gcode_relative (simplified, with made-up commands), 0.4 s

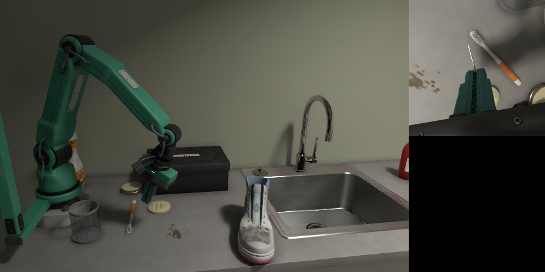R 290 -122 105, -34 14 -93, -80 48 37, 2. Camera 354 -912 542, 13 95 -30, 99 -14 0

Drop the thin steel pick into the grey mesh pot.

G91 G1 X-53.9 Y-6.6 Z22.5 A10.8 B0.1 C11.6 S0.0
